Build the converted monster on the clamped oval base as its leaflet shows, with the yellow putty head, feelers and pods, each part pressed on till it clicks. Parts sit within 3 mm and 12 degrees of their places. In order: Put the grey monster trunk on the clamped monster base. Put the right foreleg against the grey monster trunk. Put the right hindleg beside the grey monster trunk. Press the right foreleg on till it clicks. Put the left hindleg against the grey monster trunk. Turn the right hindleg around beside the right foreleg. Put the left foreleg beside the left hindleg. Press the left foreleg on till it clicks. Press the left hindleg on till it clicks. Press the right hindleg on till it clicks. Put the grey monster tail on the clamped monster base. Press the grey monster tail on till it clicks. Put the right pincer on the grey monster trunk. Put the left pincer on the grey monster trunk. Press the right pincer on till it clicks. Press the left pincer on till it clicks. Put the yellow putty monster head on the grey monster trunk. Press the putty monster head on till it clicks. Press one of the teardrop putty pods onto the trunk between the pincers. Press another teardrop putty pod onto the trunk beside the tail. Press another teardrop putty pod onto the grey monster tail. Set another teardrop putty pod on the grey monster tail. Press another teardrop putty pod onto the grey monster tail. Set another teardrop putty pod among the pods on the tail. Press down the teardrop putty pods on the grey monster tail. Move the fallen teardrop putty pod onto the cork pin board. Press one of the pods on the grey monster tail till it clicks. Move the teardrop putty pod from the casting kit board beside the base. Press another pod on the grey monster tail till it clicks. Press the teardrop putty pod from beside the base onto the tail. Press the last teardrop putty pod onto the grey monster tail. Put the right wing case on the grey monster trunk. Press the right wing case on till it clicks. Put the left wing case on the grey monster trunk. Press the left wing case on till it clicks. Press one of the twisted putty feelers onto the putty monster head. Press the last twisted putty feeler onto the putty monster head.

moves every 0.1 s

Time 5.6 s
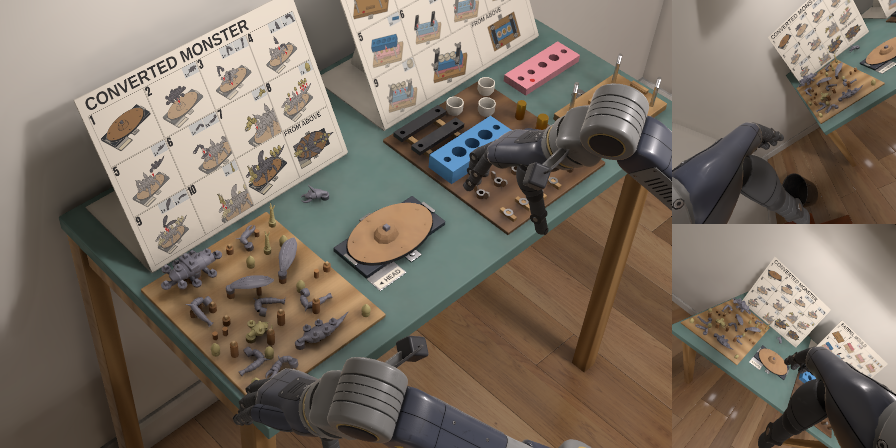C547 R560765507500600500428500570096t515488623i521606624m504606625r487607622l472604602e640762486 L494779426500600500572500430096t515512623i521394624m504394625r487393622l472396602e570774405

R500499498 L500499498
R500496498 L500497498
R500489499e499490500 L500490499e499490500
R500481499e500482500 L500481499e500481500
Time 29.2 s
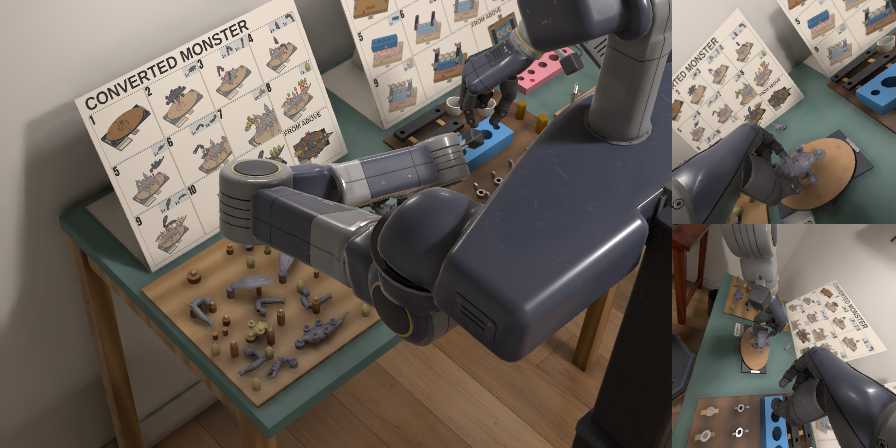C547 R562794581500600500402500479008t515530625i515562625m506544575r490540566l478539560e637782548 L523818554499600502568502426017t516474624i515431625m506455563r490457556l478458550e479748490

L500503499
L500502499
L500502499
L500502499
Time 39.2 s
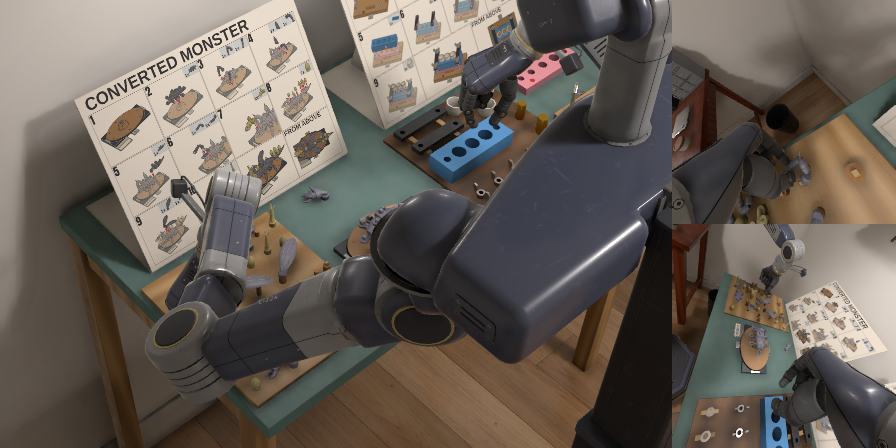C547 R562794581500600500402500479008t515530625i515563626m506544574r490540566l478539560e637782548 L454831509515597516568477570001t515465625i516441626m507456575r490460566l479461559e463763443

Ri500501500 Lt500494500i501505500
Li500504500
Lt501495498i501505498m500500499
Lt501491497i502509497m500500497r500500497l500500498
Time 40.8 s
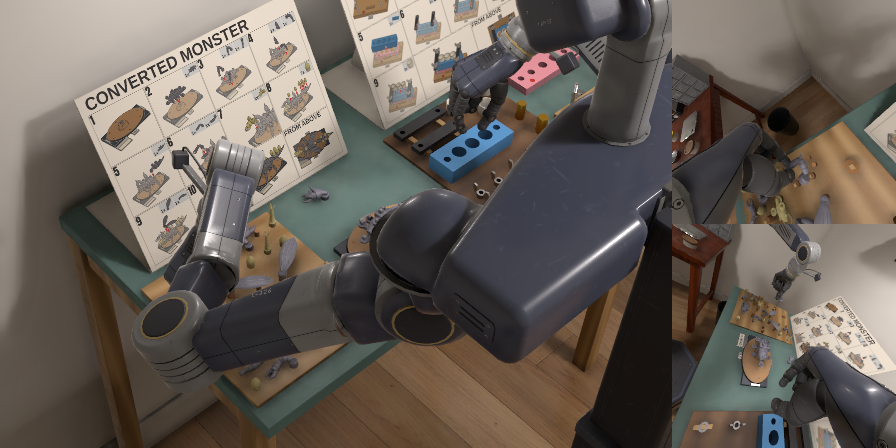C547 R557793578495600497405494469008t515530625i516563625m506544575r490540566l478539560e635782550 L455817510515597517570477568000t515462624i516444626m506456567r490459559l478460554e460758442

R486499487497490505500 L523472511507519504500t501493498i501506498
R483498485497488507500 L530487515509525506500t501492498i501507498m500500499r499499499l500500499
R480498483497486508500 L534498517510527508500t501494498e499498499
R477499482497484509500 L535501518510528508500t500495499i500505498e499497501
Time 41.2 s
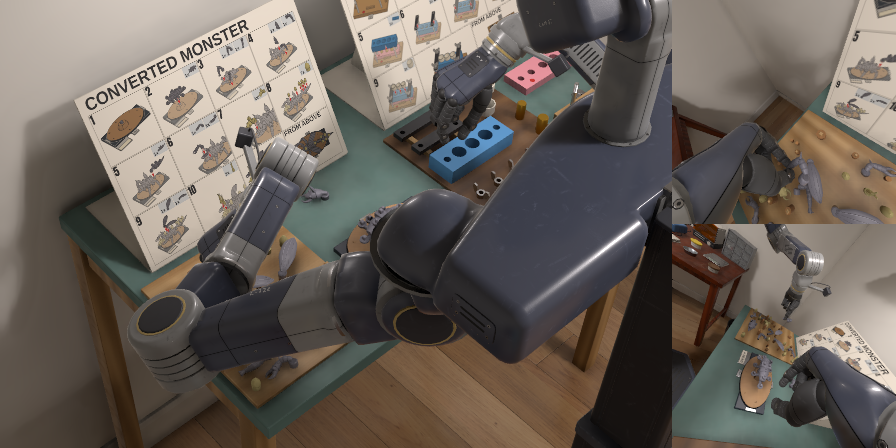C547 R548793570486598489415482450008t515530625i516563625m506544574r490540566l478539560e631782552 L469810517513596525592479532000t515462624i517444626m507456566r490458559l478460553e459755441

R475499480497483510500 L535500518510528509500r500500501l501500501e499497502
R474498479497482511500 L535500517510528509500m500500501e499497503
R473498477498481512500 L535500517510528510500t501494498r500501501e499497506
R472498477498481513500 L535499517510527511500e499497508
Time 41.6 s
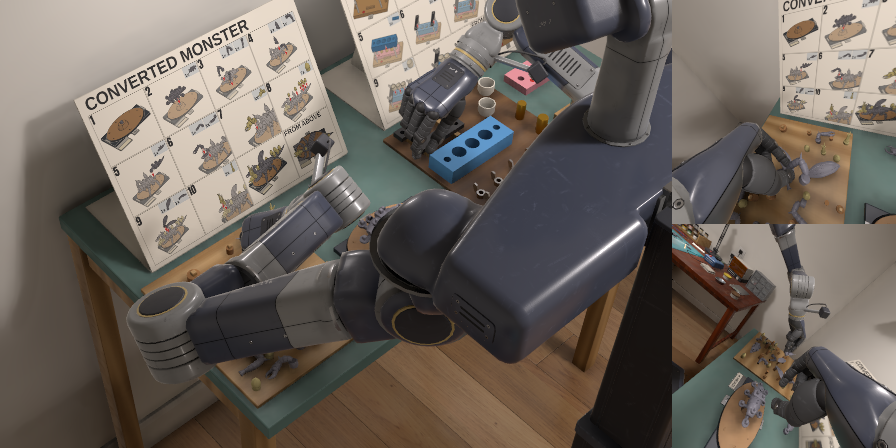C547 R536792561474594480436467430008t515530625i516563625m506544575r490540566l478539560e623783555 L484810526511594533599492489000t515462625i516444626m507456567r490458560l479460554e459754443

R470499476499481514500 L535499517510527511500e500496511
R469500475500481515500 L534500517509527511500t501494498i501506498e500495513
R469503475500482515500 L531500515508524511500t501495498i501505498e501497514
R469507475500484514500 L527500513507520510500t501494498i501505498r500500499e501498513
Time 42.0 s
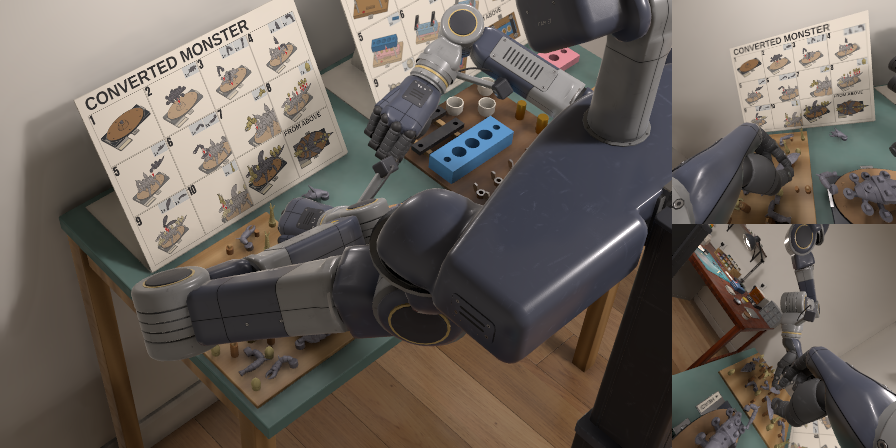C547 R522793550461587470467456417008t515530625i516563625m506544575r490540566l478539560e613782557 L498810534510591541587512453000t516459623i517447624m507456567r490459560l479460554e459752449

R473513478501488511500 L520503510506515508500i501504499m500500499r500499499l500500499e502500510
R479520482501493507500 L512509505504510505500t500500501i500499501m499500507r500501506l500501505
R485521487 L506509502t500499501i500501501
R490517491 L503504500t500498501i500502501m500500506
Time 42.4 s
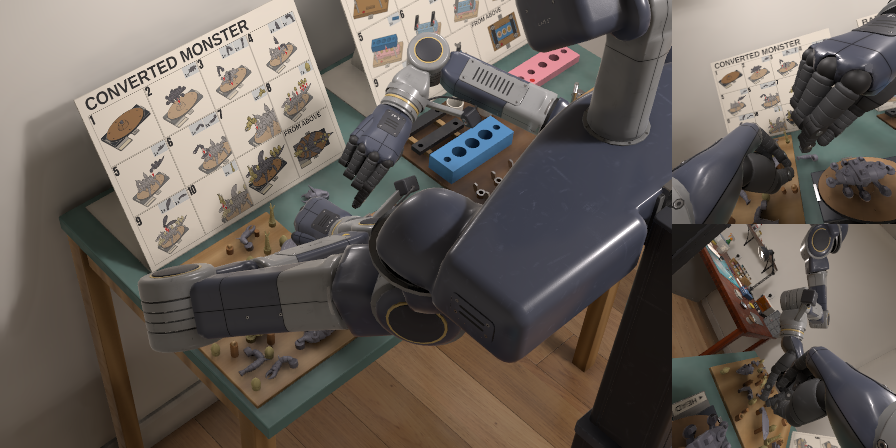C547 R513801543457584466479454414008t515530625i516563625m506544575r490540566l478539560e606784556 L502813536509590543580519443000t515459624i517446626m506456573r490460565l478461559e460753452

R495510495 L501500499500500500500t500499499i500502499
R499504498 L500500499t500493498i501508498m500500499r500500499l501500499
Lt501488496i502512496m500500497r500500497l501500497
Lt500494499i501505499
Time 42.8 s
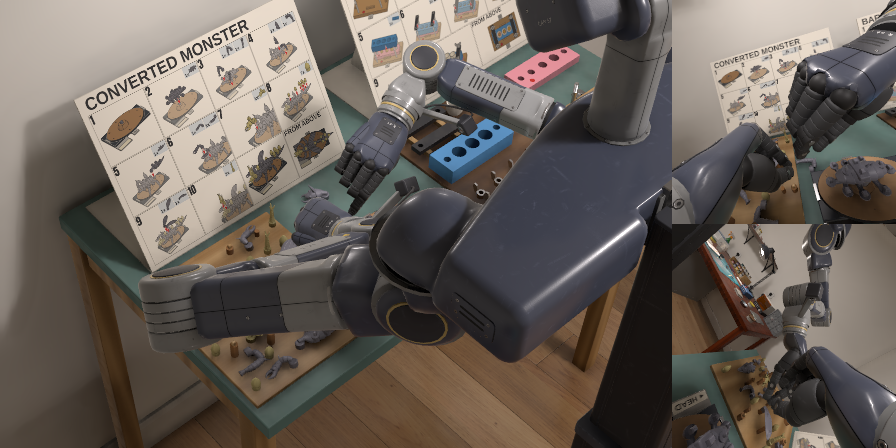C547 R512803542457584467478454414008t515530625i516563625m506544575r490540566l478539560e605784555 L502813536509590543580519443000t515458624i517448626m506456572r490460564l479461557e460753452

Lm500500497r500500497l500500497
Lm500500497
R506500503500503497500 Lt500499499i500501499m500500499l501500500
R512501509499507493500 Lt500506500i499494500m500500503r500500502l500500502
R519502514499512490500 L500495502498502501500t500511500i498489500m500500505r500499504
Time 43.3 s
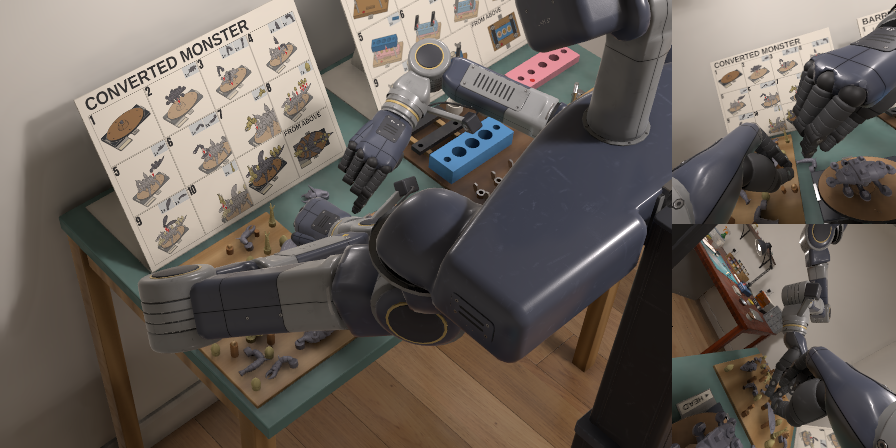C547 R513803544458585468474455415008t515530625i516563625m506544575r490540566l478539560e607785554 L502813536509590543580519443000t515460625i517448626m506456569r490460562l479461556e460753452

R525502519499517487500 L499491506496505503500t500509499
R530503524500521484500 L497493513492509506500i499492499r500500502l500500502
R533504527501524482500e526502492 L494497520488513508500
R535504529502525482500 L493499526484518509500t500501500
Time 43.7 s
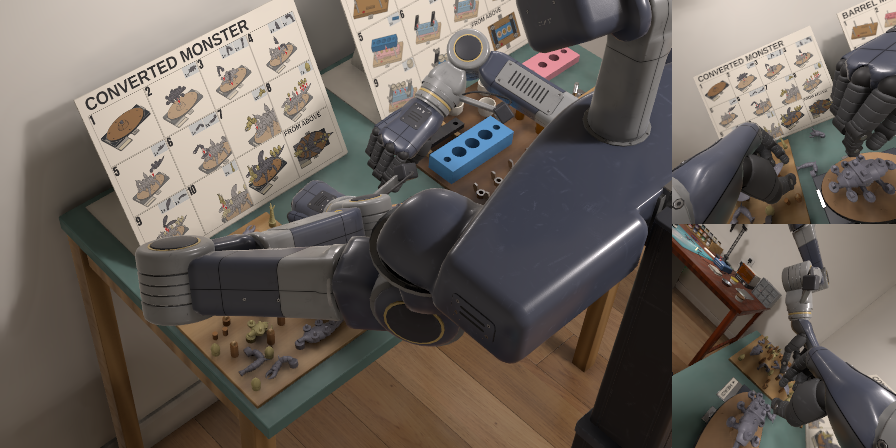C547 R527805555472594479438465429008t515530625i516563625m506544575r490540566l478539560e618787550 L500811542507595531570518431008t515469624i515437626m506456574r490460566l478461559e459745458

R536504529503526482500 L492500529481520509500l501500501e504454536
R535504528504526484500 L492505529482520507500
R533504527505525486500 L493513526484518505500
R528503523506522488500 L496524515490511503500
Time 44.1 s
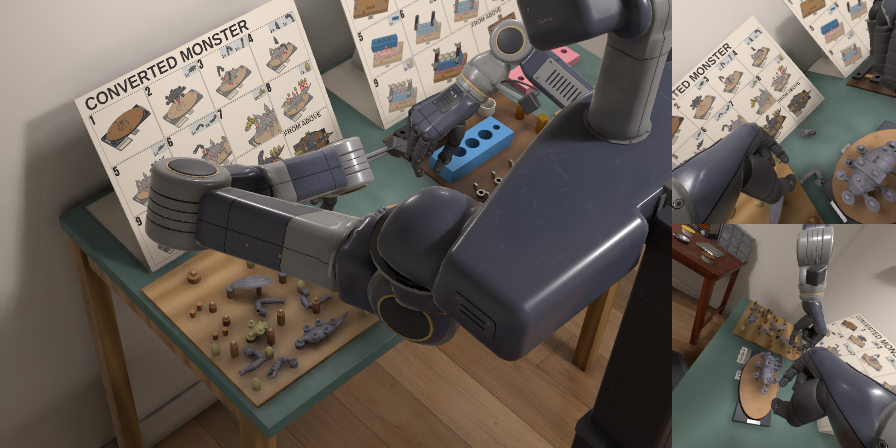C547 R542807569489599492410487458008t515530625i516563625m506544575r490540566l478539560e626788544 L497814553501600503546502411009t515470624i515437626m506456574r490460566l479461559e462730473

R523503518506518490500 L499532504497504501500t500499500e508514512
R516502511504513493500 L500530498500501500500e505518505
R510500507503508496500 L499520497
R505500503502504498500 L499510498
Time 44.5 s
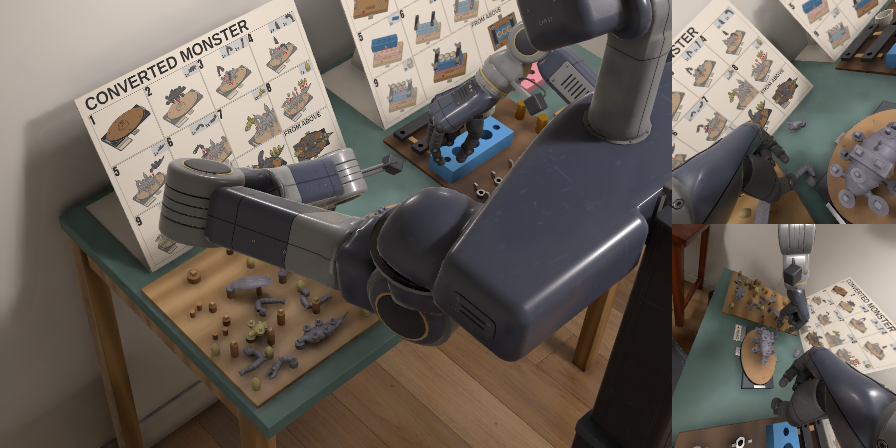C547 R550808575499600499403498477008t515530625i516563625m506544575r490540566l478539560e629789541 L496825555501600500542500409008t515469624i515437626m506456574r490460566l479461559e464735476

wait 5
R500499498
hold
hold
hold
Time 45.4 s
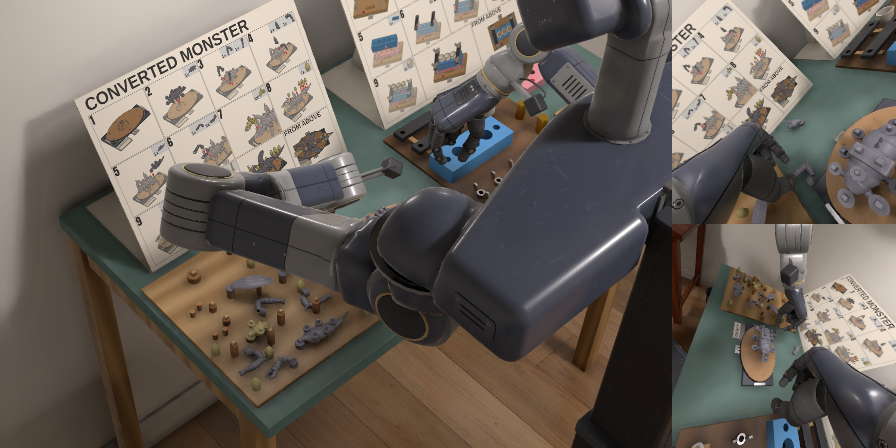C547 R551809576500600500402500479008t515530625i516563625m506544575r490540566l478539560e629789540 L496827555501600500542500409008t515469624i515437626m506456574r490460566l479461559e464736476

L501505498
L501511498499500500500
L500513498
L500511499
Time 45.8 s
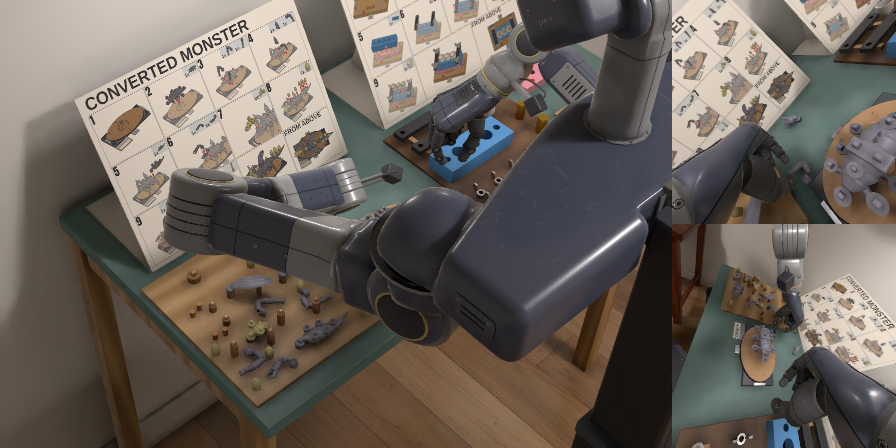C547 R551809576500600500402500479008t515530625i516563625m506544575r490540566l478539560e629789540 L496831554501600499542499409008t515469624i515437626m506456574r490460566l479461559e465739476

L501509499
L500506499
L500503499
hold
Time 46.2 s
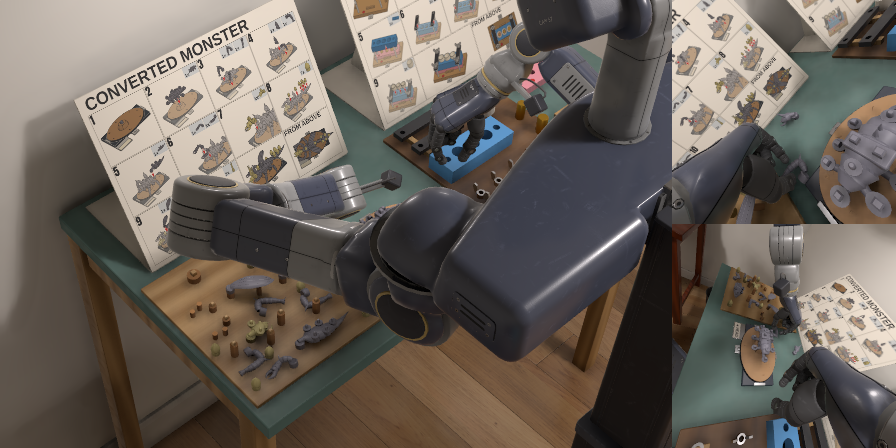C547 R551809576500600500402500479008t515530625i516563625m506544575r490540566l478539560e629789540 L496834554500600500542499409008t515469624i515438625m506456574r490460566l479461559e466741476

hold
Lt500497500i500503500
Lt500496500i500504500
Li500504500
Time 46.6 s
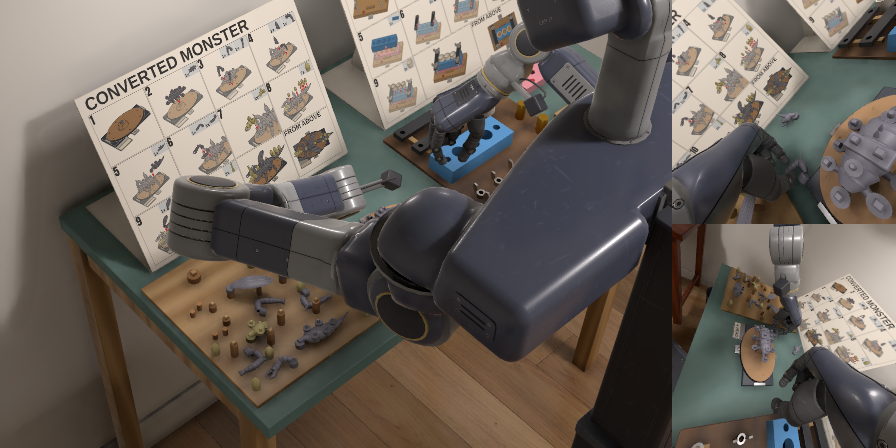C547 R551809576500600500402500479008t515530625i516563625m506544575r490540566l478539560e629789540 L496833555500600500542500409004t515466624i515439626m506456574r490460566l479461559e466741476

Lt500496500i501505500
Lt500496500i501506500
Li501507499
Lt500496500i501508499
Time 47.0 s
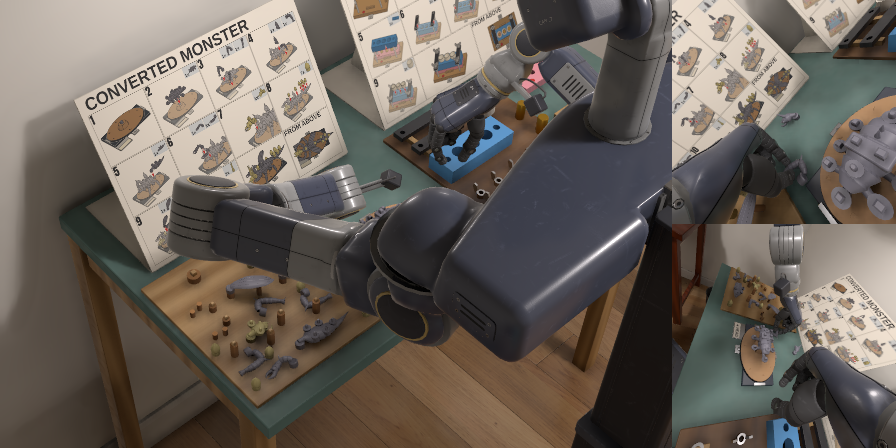C547 R551809576500600500402500479008t515530625i516563625m506544575r490540566l478539560e629789540 L496833555500600500542500409000t515463624i516442626m506456574r490460566l479461559e466741476

Lt500498499i501506498
R499499499 Lt501497499i501506498m500500498r500500498l500500498
R497498497499499500500 Lm500500497r500500497
R494497495498498501500 L501501497m500500497l500500498
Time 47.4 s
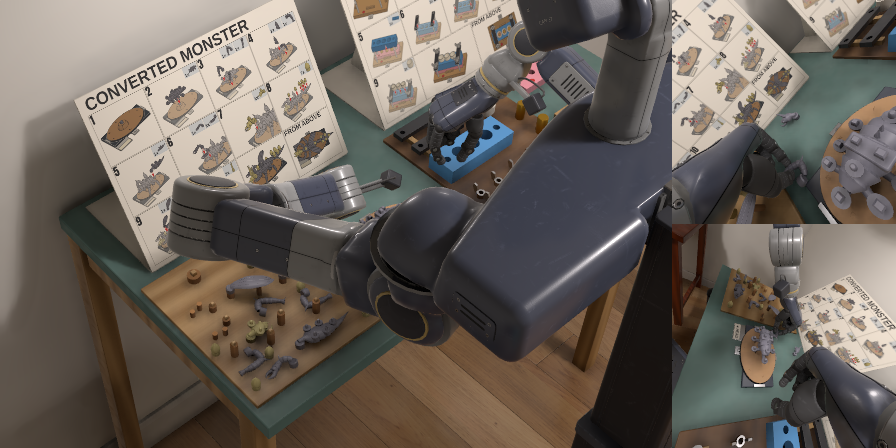C547 R550808575500600499402499478008t515530625i516563625m506544575r490540566l478539560e629789541 L496833555500600500542500409000t515464624i516443626m506456572r490460564l479461558e466741476

R492496494498498502500 L501499497t500497499m500500497r500499498l500499498
R490496493498498503500e499498506 L501495497
R485494490496496505500 L501490498e499492502
R480492486495495507500 L502485499e498488501
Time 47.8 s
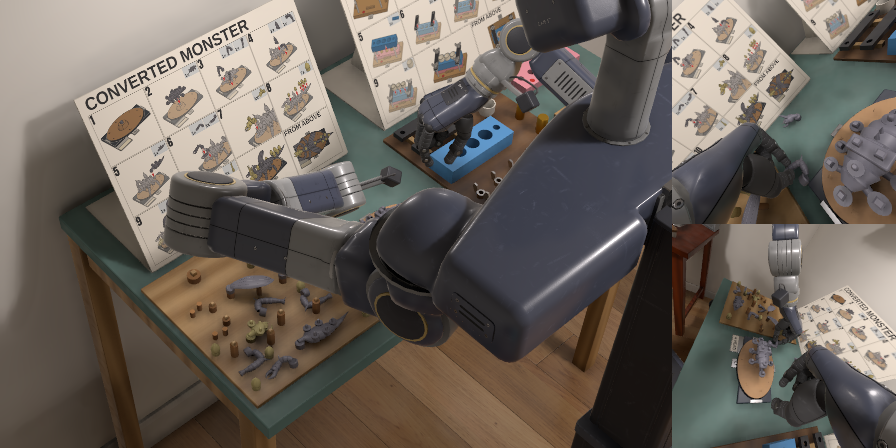C547 R544806572494600494404492473008t515530625i516563625m506544575r490540566l478539560e628789543 L496831554500600500542499409000t515463624i516443626m506456570r490459562l478460556e465740476

R476490483494494508500 L502476499r500500499e497483500
R471489481493493509500 L500467498501500500500t500497499e495478497
R467487479493492511500 L497458494504500497500e488474484
R465486477493491512500 L494455489508500492500t500499500e481479466
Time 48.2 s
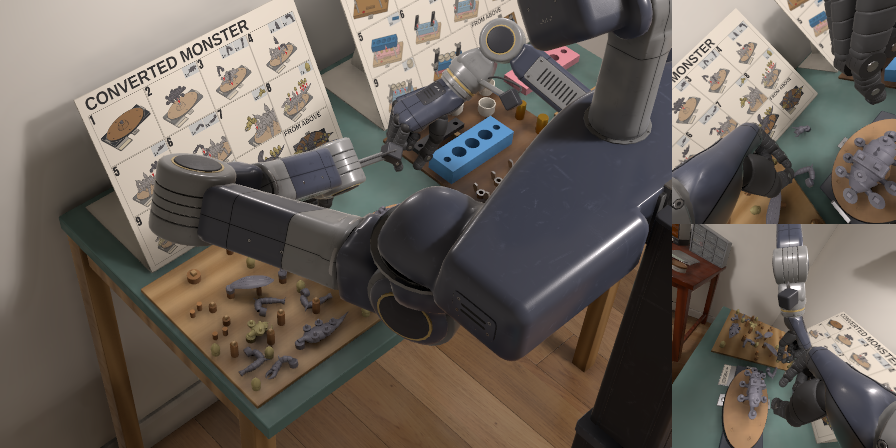C547 R530801563481597482410476465008t515530625i516563625m506544575r490540566l478539560e623788546 L496815553504600504542502409000t515461623i517448625m506456570r490459562l478460556e462731473

R462486476492491513500 L489471480514500485500t500500501i500501501m500500505r500501504l500501504e477501443
R460486475492491513500 L486490473520500480500t500498501i500502501e479527421
R460487474493491514500 L485500470522500478500t500497501e491546411
R461489474494492514500 L486502471522500478500t500498500m500500501e506551414
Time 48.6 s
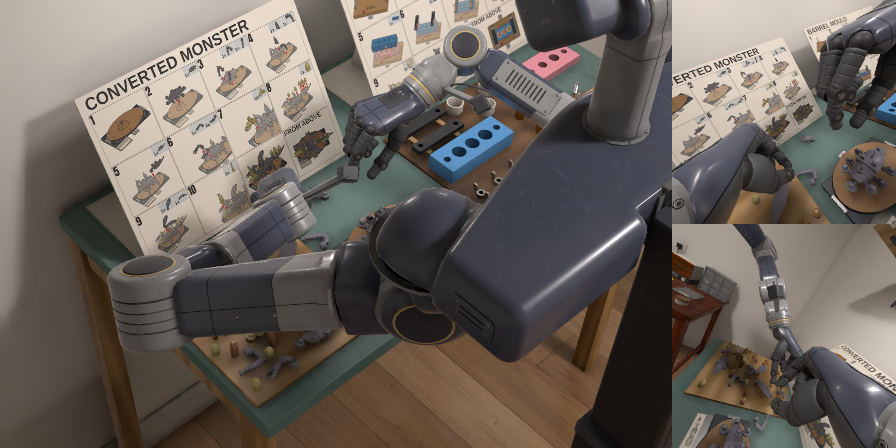C547 R512795552466589468422455457008t515530625i516563625m506544575r490540566l478539560e614788550 L491810543531590531545515412000t515461625i516448626m506456574r490460565l478461560e455739442

R465496477495494512500 L488502475520500481500t500496498i501505498m500500498r500500499l501500499e515541431
R481501486497497507500 L494501486512500489500m500500497r500499498l501500497e512522464
R496501496 Lm500500497r500500497
R502500501 Lm500500497r500499498
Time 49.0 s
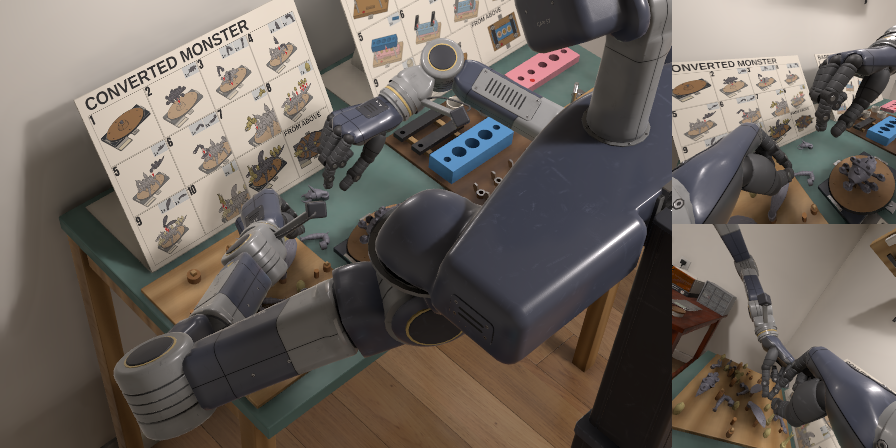C547 R504795546461584463428447455008t515530625i516563625m506544575r490540566l478539560e608788550 L489810539543579544547522415000t515460624i517449625m506456571r490460563l479461557e459750423

R502500501500500500500 Lr500500498l500500499
R507501502501501498500 L502497502498500503500t500499500i500500501m500500499r500500499
R514503507502503495500 L504495505495500506500t500510501i499488502m500500502r500500502l500500501
R525506514504505492500 L509495511491501510500t500520501i498478501m500500504l500500502
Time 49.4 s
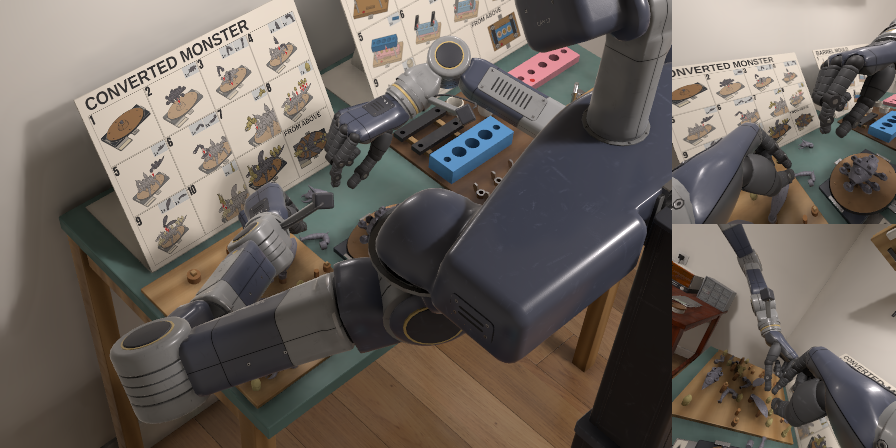C547 R508796549464587466424451456008t515530625i516563625m506544575r490540566l478539560e610788549 L489809540538584540546520413000t515465625i516443626m506456571r490460563l479461557e458748426

R534509520506507489500 L512497516486502514500t500521500i498477499m500500504
R543512525507509486500 L515498521483502518500i499485499m500500502r500500502l500500502
R550514530508510484500e526498496 L517498524481502520500e505448585
R553515531510511484500e526497495 L516506524481502520500
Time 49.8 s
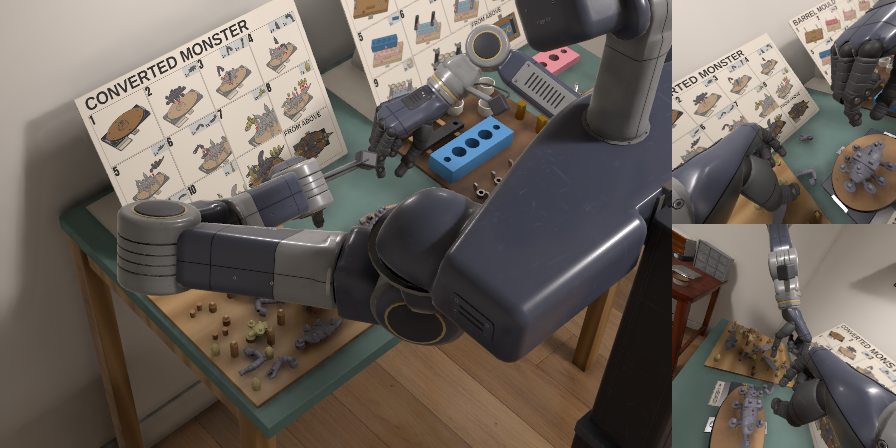C547 R525801560477595478412470463008t515530625i516563625m506544575r490540566l478539560e619789546 L494810548518597518540510409027t515482624i515424626m506456574r490460565l479461559e455730455

R552514531511512484500e524498492 L514516522482502518500
R546513526510511486500e519499492 L511527513488502512500
R538511521509509488500 L505534504495501505500
R527508515507506491500 L500532498
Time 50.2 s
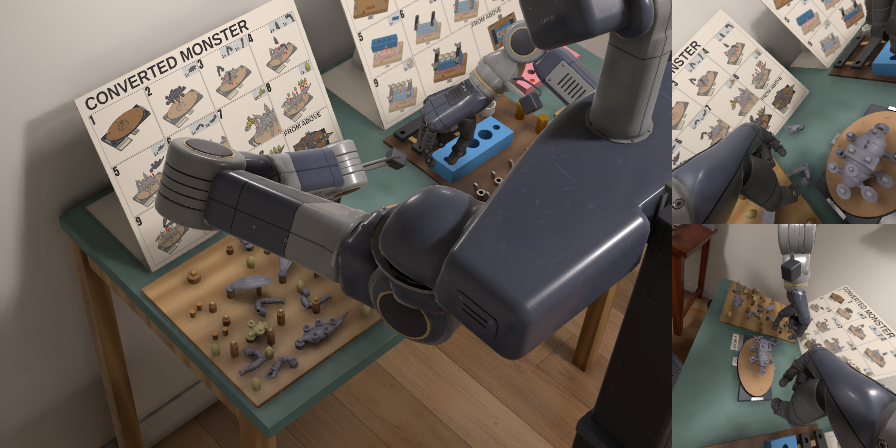C547 R548808574496600496403495477008t515530625i516563625m506544575r490540566l478539560e628789542 L498822554501600499537499407028t515483624i515424626m506456574r490460566l479461560e464728477

R517505510505504494500 L499523497
R510502505 L500512499
L501504499
hold
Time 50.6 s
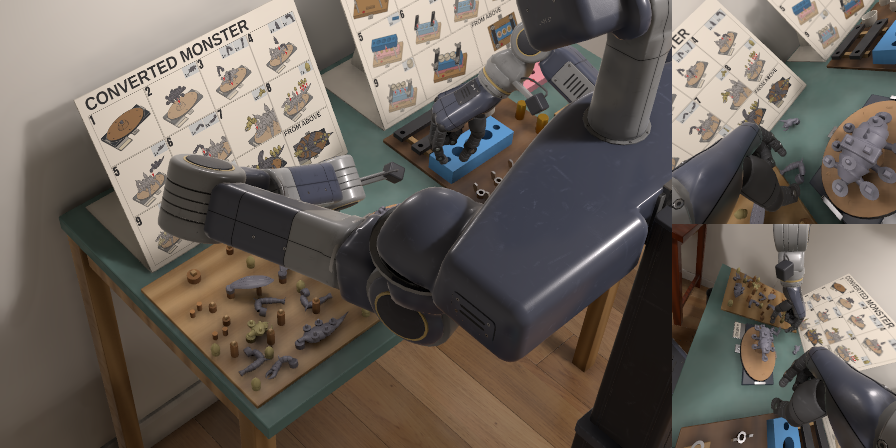C547 R551809576499600499402499479008t515530625i516563625m506544575r490540566l478539560e630789541 L497827553501600500537499407028t515483624i515424626m506456574r490460566l479461560e465734477

hold
L499505498
L499511497501500501500e502505502
L499512497e503507503
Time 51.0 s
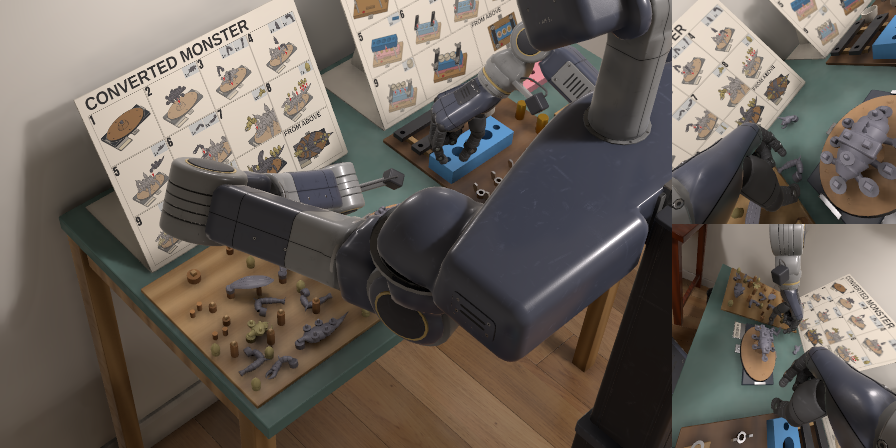C547 R551809576499600499402499479008t515530625i516563625m506544575r490540566l478539560e630789541 L497830553500600500537500407028t515483624i515424626m506456574r490460566l479461560e465735477

L500510499500501500500e502508501
L500508499
L501506499
L500503499
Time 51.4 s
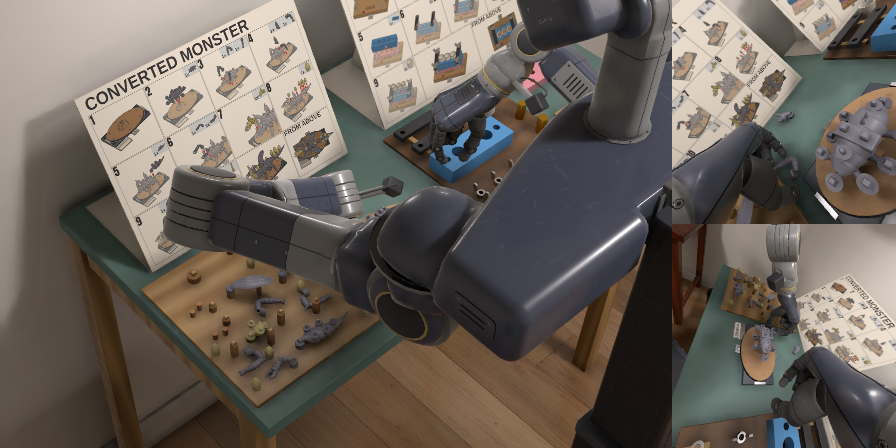C547 R551809576499600499402499479008t515530625i516563625m506544575r490540566l478539560e630789541 L497834553500600500536500407028t515483624i515424626m506456574r490460566l479461560e465738477

hold
R500500499
hold
Rt500502500 Lt500495500i500505500
Rt500501500i500499500 Lt500494500i500506500
hold
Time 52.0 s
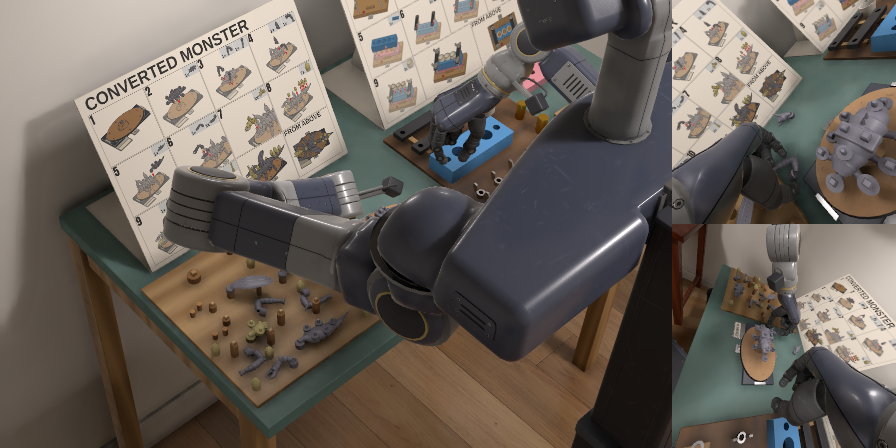C547 R551809576499600499402499479007t515531625i516563625m506544575r490540566l478539560e630789541 L497833553500600500536500407024t515480624i515426626m506456574r490460566l479461560e465738477

Lt500496500i500507500
L501501498t500496500i500507500
Lt500501500i500503499
Lt501497499i501506498m500500499r500500499l500500499
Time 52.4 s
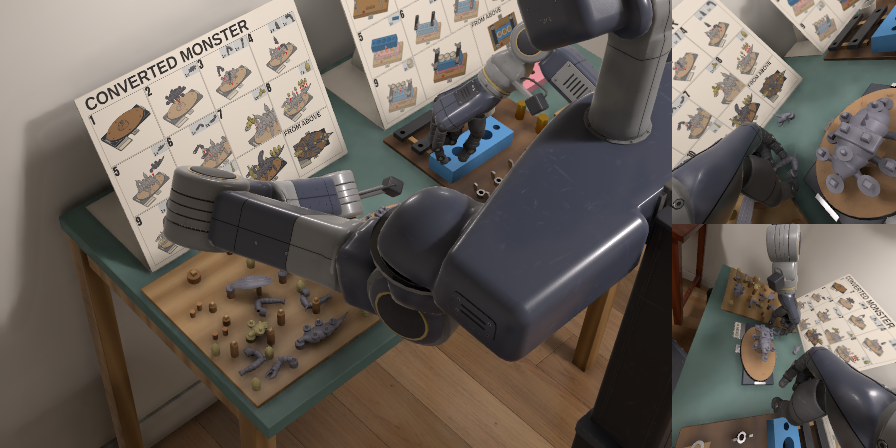C547 R551809576499600499402499479007t515531625i516562625m506544574r490540566l478539560e630789541 L497833553500600501536500407020t515477625i514428626m506456574r490460566l479461560e465738477

Lm500500497r500500498l500500498
Lt501495499r500500497l501500497
R499499498 Lt500495500i500505500m500500497
R498498497 Lr499500498
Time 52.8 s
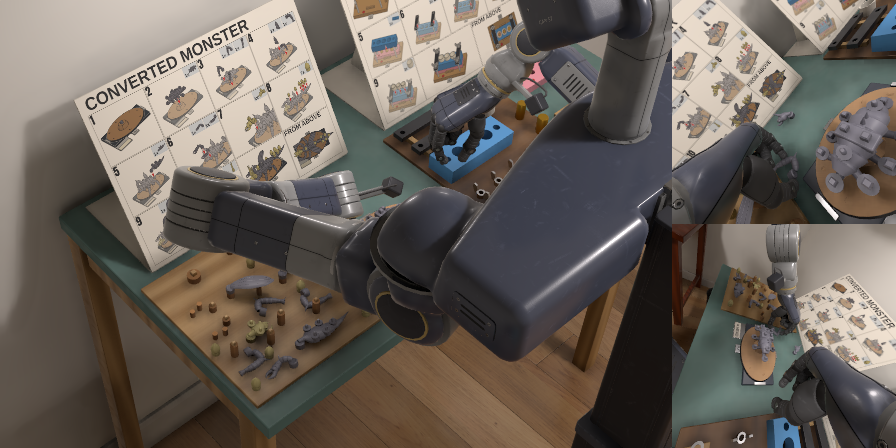C547 R551809576499600499402499479007t515531625i516562625m506544574r490540566l478539560e630789541 L497834553500600500536500407020t515477624i515430625m506456571r491460563l479461557e465738477

R497498496499499501500 L500498498l500499499
R496497496498498501500 L500495498
R495497496498498501500 L500491499
R494496494498498502500 L500486499
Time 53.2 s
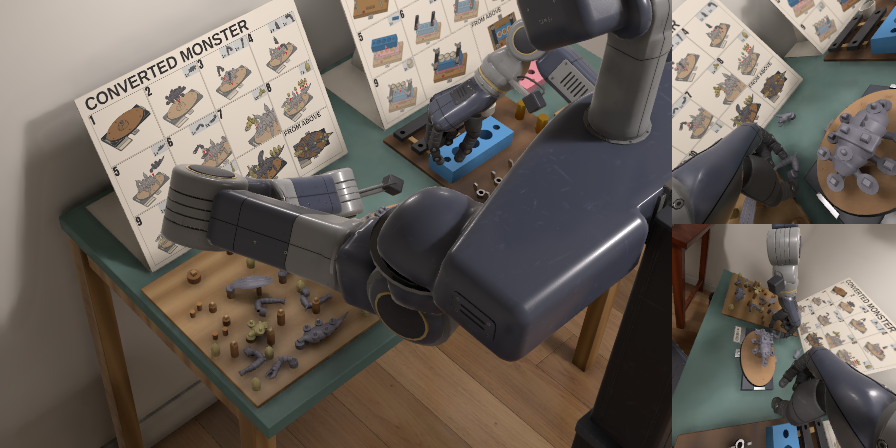C547 R549808575498600497403498476007t515531625i516562625m506544574r490540566l478539560e629788542 L497832553500600500536500407020t515477625i515430626m507456570r490460562l479460556e465737477

R491495491496497504500 L500478499e497484499
R488493489495496505500 L500470499e497475500
R485492488494495505500 L501459497501499499500e494470494
R482491486493495506500e495499506 L502453494503497496500e491471486
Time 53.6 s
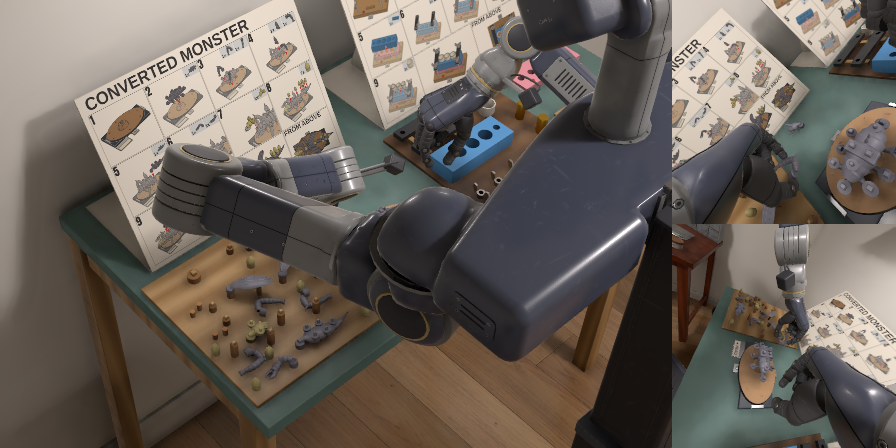C547 R544805570492599490405490471007t515531625i516562625m506544574r490540566l478539560e627788544 L497819553501600501537501407020t515477625i515430626m507456570r490460562l479460556e463727475

R478489482492493508500 L503465486508492490500e485492471
R474486479491492510500 L505483477513487484500e480518454
R470485476490491511500 L506495473515485479500e483540444
R468485475490490512500 L506499474515485478500e489548438
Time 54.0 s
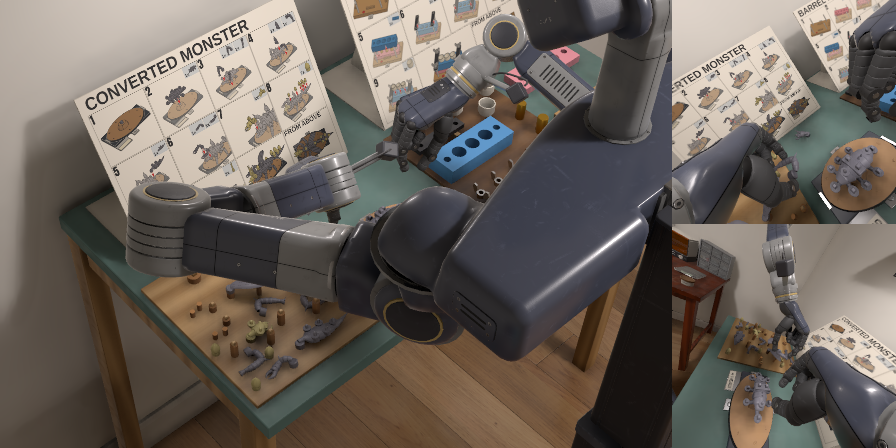C547 R532800561481595475411472463007t515531625i516562625m506544574r490540566l478539560e622788547 L500809545520596519552506415020t515477625i515430626m507456570r490460562l479460556e456732457

R468487474490490513500 L506501475514486477500e499550436
R469490474490492513500 L507502475512487477500e508547437
R470495474491493512500 L507502478510489479500e514540444
R473501476493494511500 L507502482508491482500e517532454
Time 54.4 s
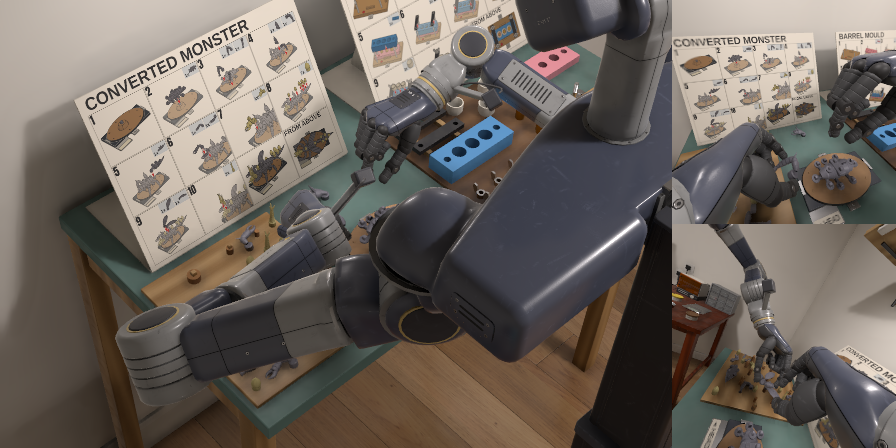C547 R517795550469585458424451457007t515531625i516562625m506544574r490540566l478539560e614789548 L503809536544579542569500428020t515477625i515430626m507456570r490460562l479460556e459752430

R479511479496496507500 L505504487506494487500e515522468
R486518483498498503500 L503505492504497491500e511514480
R491517488 L502504496
R495512492 L501501498
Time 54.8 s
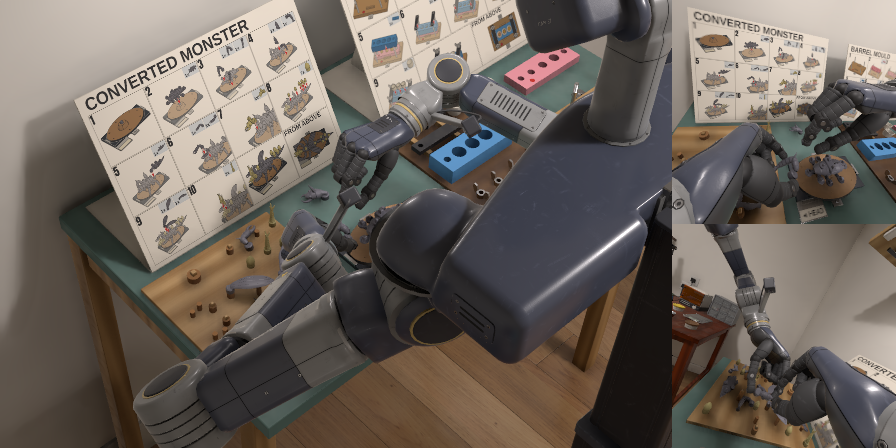C547 R510801542466581453429445456007t515531625i516562625m506544574r490540566l478539560e610791545 L505810533552569550573494432020t515477625i515430626m507456570r490460562l479460556e464759420

R499506496
hold
L501500500500499500500
hold
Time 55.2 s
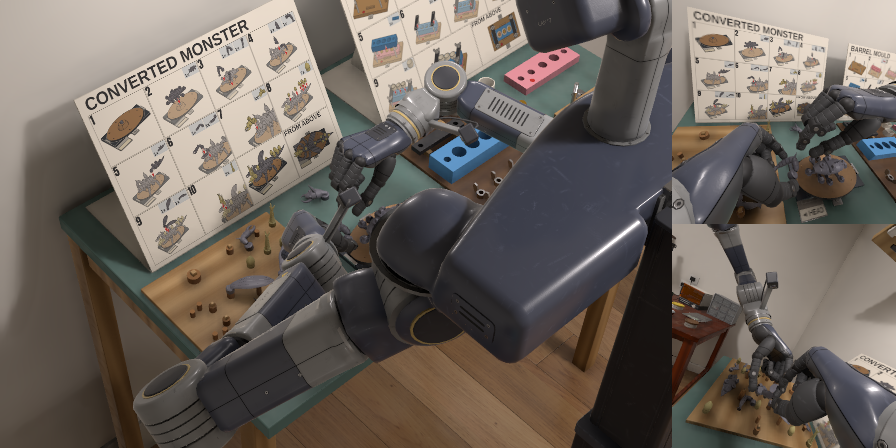C547 R509803541465581453429445457007t515531625i516562625m506544574r490540566l478539560e610791544 L505810533552570550573494432020t515477625i515430626m507456570r490460562l479460556e464760420

L501499499500500500500
hold
Lt499496499i501505499m500500499
hold
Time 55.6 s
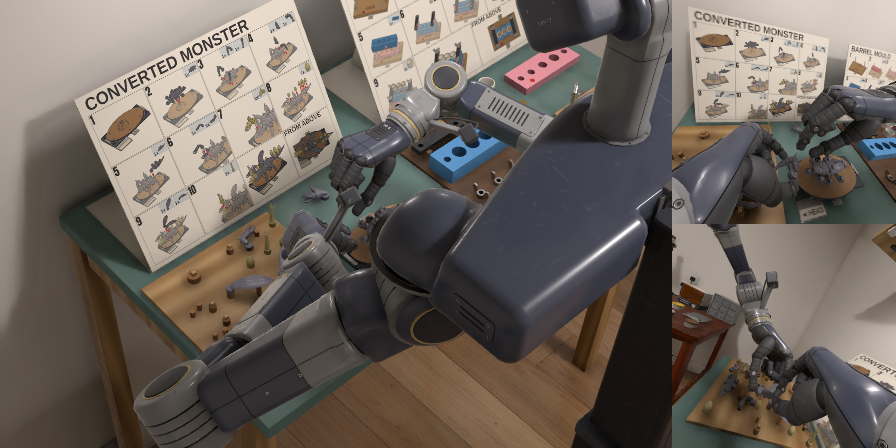C547 R509803541465581453429445457007t515531625i516562625m506544574r490540566l478539560e610791544 L505810532552570550573494432020t515477625i515430626m507456570r490460562l479460556e464760420

L501500500
R501499500 L502500500
L502500500
hold
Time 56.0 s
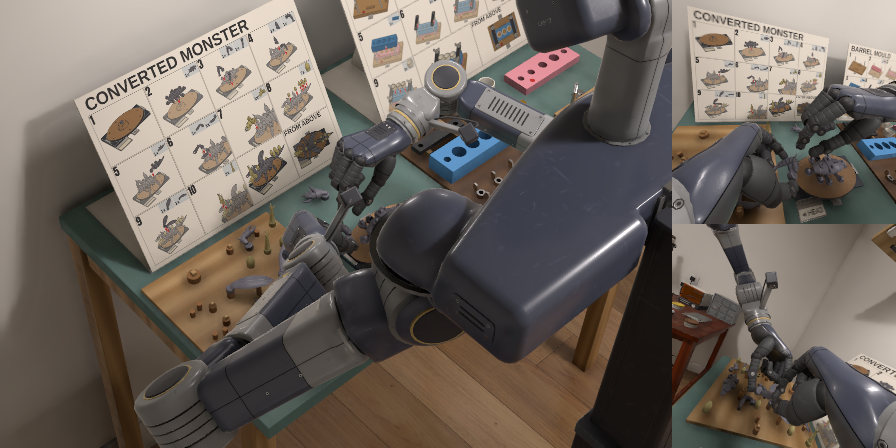C547 R509803541465581453429445457007t515531625i516562625m506544574r490540566l478539560e610791544 L505810533552570550573494432020t514478625i515430626m507456569r490460562l479460556e464760420

hold
R501505497498502502500
R500509494496503502500
R499511493496503502500
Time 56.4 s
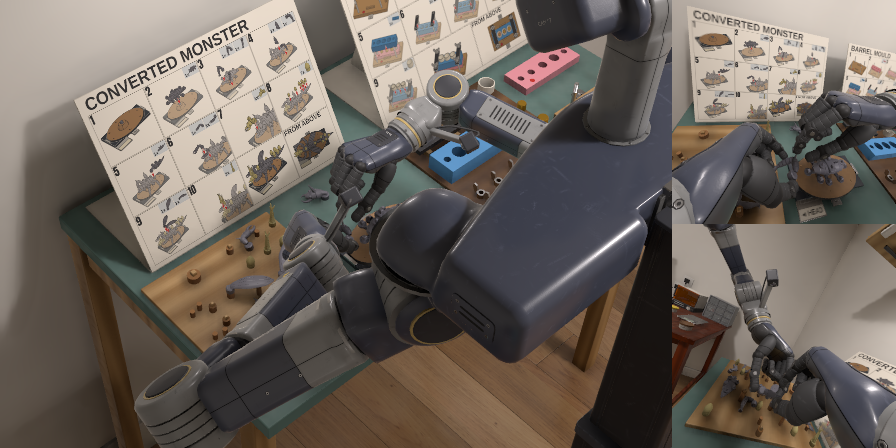C547 R509805540463579451429442461007t515531625i516562625m506544574r490540566l478539560e611793541 L505810533552570550573494432020t514478625i515430626m507456569r490460562l479460556e464760420

R498510493
R497508494
R497506495
R499504497
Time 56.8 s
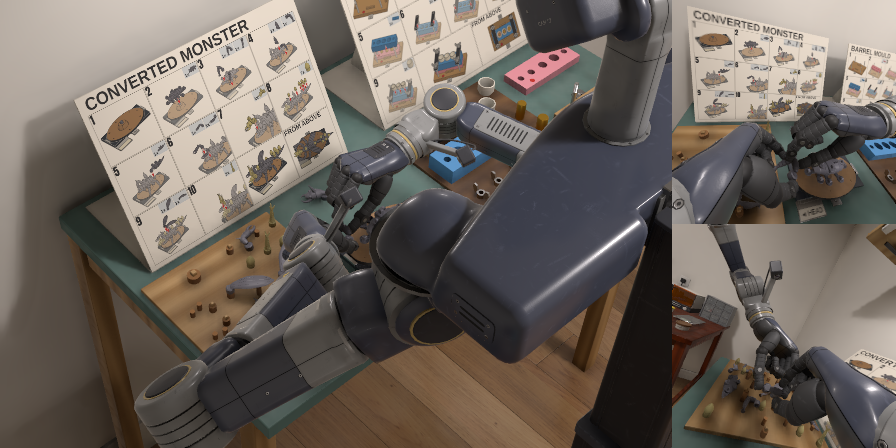C547 R508809537462578451429441462007t515531625i516562625m506544574r490540566l478539560e610794538 L505810533552570550573494432020t514478625i515430626m507456569r490460562l479460556e464760420

Lt501495499i500504499
hold
hold
Rt500505500i500497500
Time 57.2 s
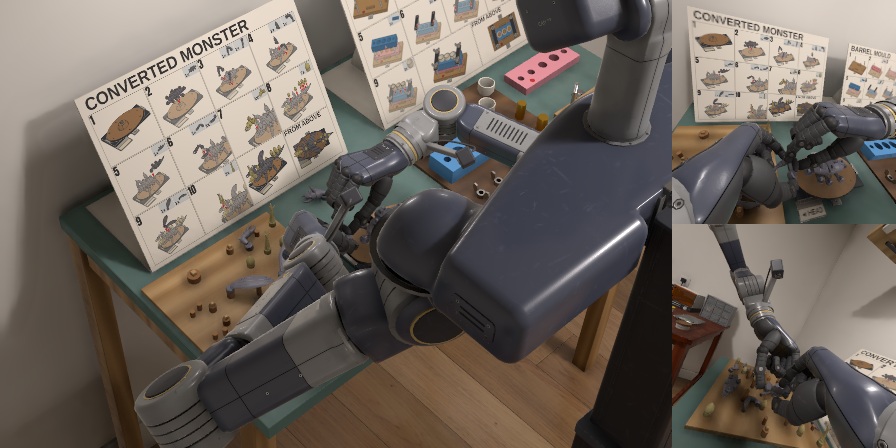C547 R508809537461578451429441462006t515531625i516562625m506544574r490540566l478539560e610794538 L505810533552570550573494432020t515477624i515430626m507456569r490460562l479460556e464760420

Ri500496500
Rt500505500i500496500
Rt500505500i500496500
Rt500501500i500499500
Rt501505498i501495498m500500499r500500499l501500499
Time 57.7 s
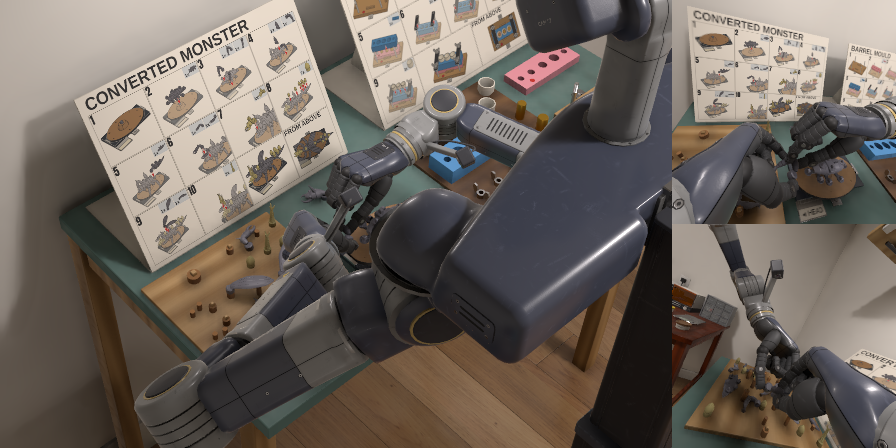C547 R508809537461578451429441462000t515536625i516559626m506544574r490540566l478539560e610794538 L505810533552570550573494432020t515477624i515430626m507456569r490460562l479460556e464760420

Rt501509497i502491497m500500497r500500497l501500497
Rt501510496
Rt500510497i501491497m500500497r500500497
Rt501510497m500500497r500500497l501500498
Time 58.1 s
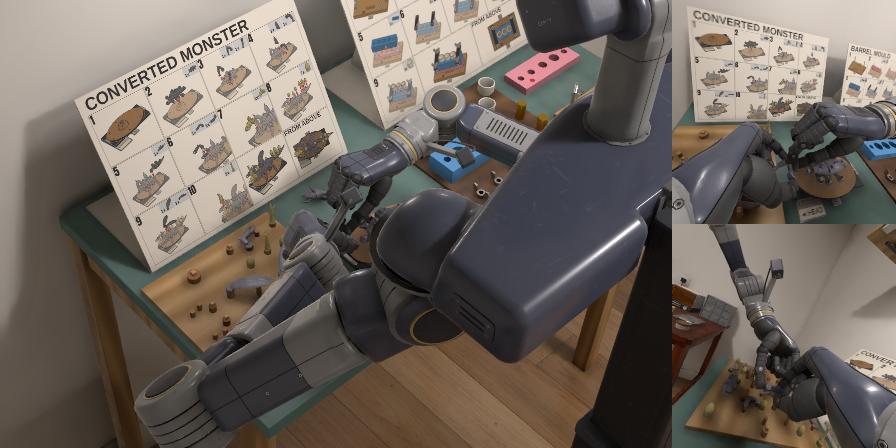C547 R508809537461578451429441462000t515537624i516558625m506544571r490540563l479539557e610794538 L505810533552570550573494432020t515477624i515430626m507456569r490460562l479460556e464760420

Rm500500497l501500498
Rm500500497r500500497l500500498
Rm500500497r500500497l500500498
hold
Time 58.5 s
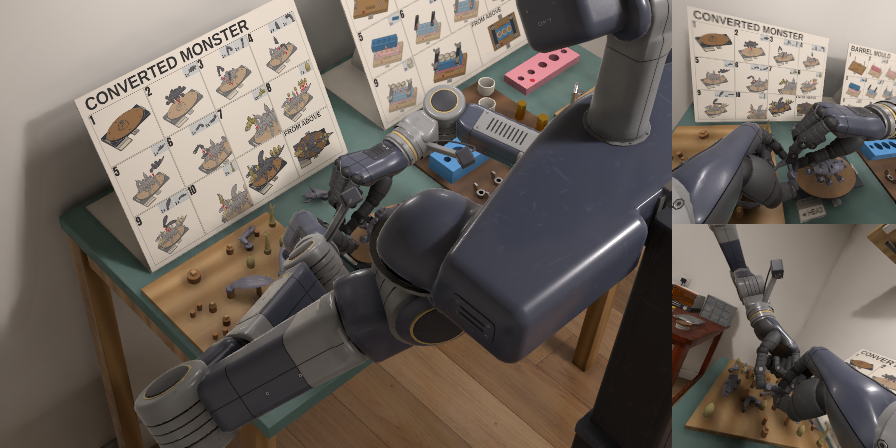C547 R508809537462578451429441462000t515537624i516558625m506544568r490539560l479540554e610794538 L505810533552570550573494432020t515477624i515430626m507456569r490460562l479460556e464760420

Rm500500497r500501498l500501498
Lt500497500i500503500
Rm500500497r500501498l500501498 Lt500499500i500501500
Lt500501500i500499500
